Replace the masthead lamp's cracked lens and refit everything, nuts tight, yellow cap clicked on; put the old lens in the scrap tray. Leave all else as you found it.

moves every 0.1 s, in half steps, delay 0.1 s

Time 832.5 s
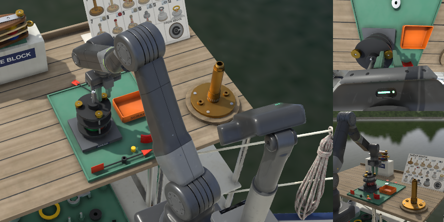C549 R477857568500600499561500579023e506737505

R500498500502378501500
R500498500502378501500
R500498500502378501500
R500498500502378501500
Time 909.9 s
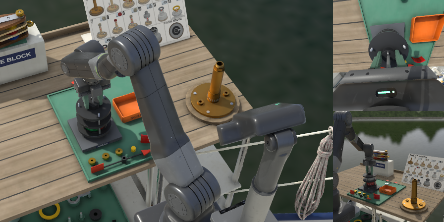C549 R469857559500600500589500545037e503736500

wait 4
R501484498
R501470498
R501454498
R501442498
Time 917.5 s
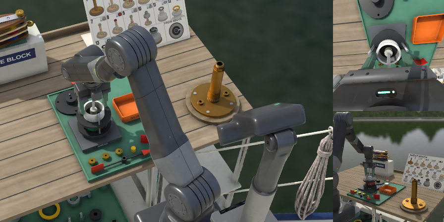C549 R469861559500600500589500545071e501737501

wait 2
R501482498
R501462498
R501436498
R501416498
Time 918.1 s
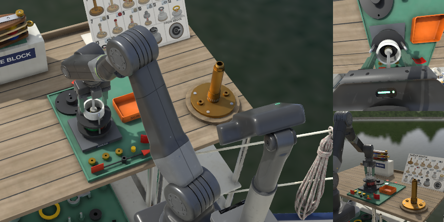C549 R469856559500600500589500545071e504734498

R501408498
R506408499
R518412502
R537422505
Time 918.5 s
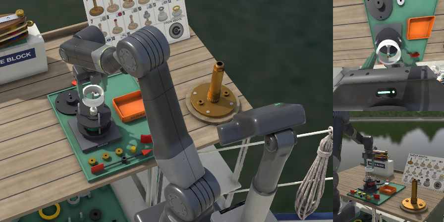C549 R469837559500600501589500545071e512728491

R567466510
R593514515
R603554517
R600574515
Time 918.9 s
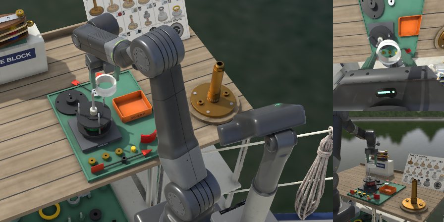C549 R487835562500600500589500545071e519726491

R592588512
R585596512
R576604511
R567606510
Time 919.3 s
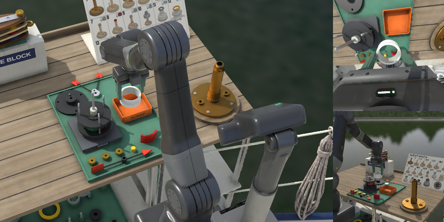C549 R504853565500600500589500545071e521730503

R551604507
R534600503
R517588499
R506574499
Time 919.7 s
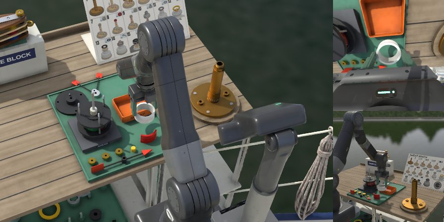C549 R513875567500600500589500545071e518740517

R501550498500500500500
R501530498
R501512498
hold
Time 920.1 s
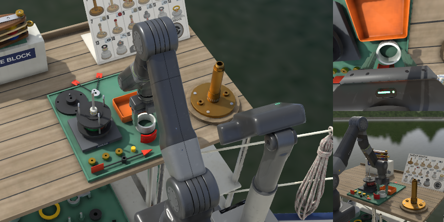C549 R514885567500600500589500545071e516745522

hold
R501500498500500500514
hold
hold
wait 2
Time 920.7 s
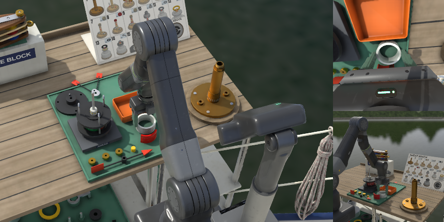C549 R514886567500600500589500545085e516746523

hold
R498490499
R498476499
R497450498498508499460
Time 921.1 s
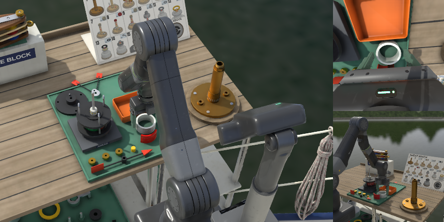C549 R514883567500600500589500545085e516744521

R490422493492522497460
R475402491486538496460
R457394486480550494460
R437398483476558496480
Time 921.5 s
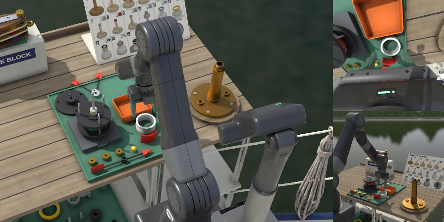C549 R508864565502600491598500521045e519736511

R424404481475562498500
R412412481475564502500
R403418480475564505500
R398428481476560508500
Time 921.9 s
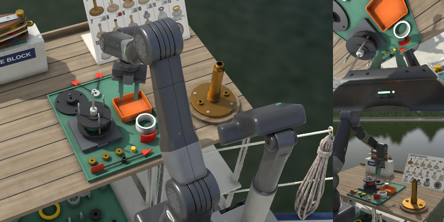C549 R490845562493596474597500474038e517733505

R395436482477554509500
R406454484483544508500
R427476488488530507500
R453506491494518506500
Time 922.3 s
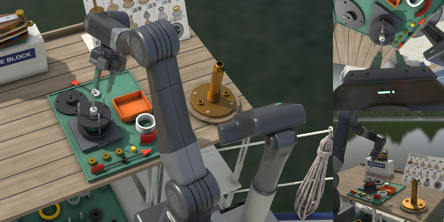C549 R471835559479592467584500445038e514733504

R482538495
R497560498
R501568498
R501568498
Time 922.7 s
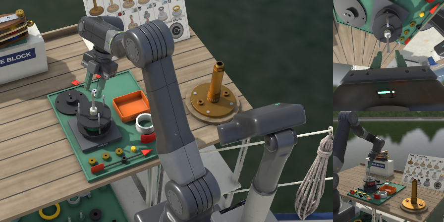C549 R468844558477591466582500442038e511737508

R501568498
R503566499
R503560499
R501546498
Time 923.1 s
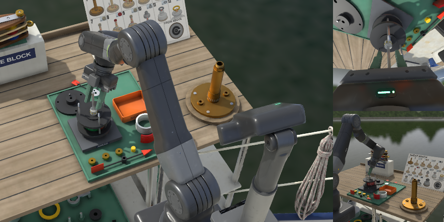C549 R468860558476591466582500442038e507743514

R501532498
R501516498500500500462
hold
hold
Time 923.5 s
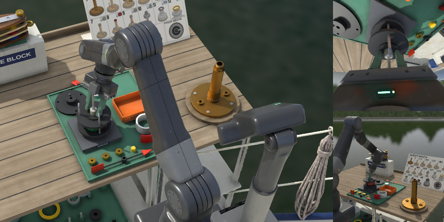C549 R468865558476591466582500442030e505745516

hold
hold
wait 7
R501480498
R501460498
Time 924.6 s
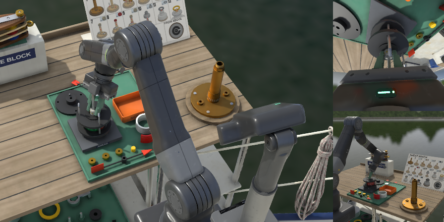C549 R468865558476591466582500442023e506744516

R501444498
R501436498
R501430498
R500428500
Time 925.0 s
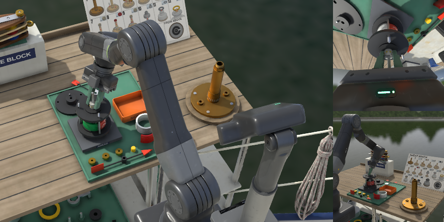C549 R468851558476591467582500442023e509739510

R501430498
R501432498
R501432498
R503436502
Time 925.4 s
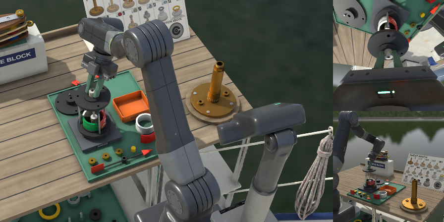C549 R468838558476591467582500442023e513734504

R510446521
R518458545
R530470579
R539480602
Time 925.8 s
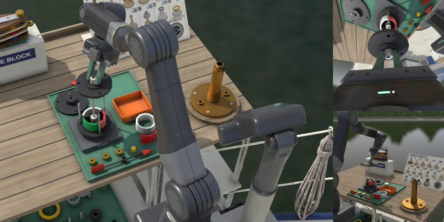C549 R470828565476591466582500442023e515735508

R542498611
R542518611
R539542604
R536562595
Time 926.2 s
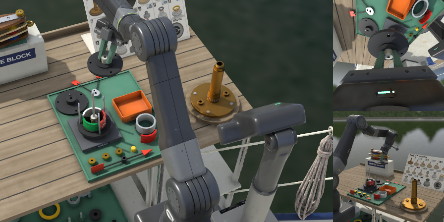C549 R480831592476591466582500442023e515748525

R531580580
R526596567
R519608551
R514614538503498499500
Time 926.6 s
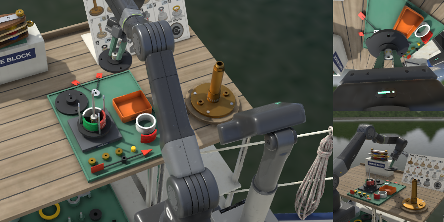C549 R485848606476591466582500442023e515766540

R510618525
R505618515
R502608508
R501590503
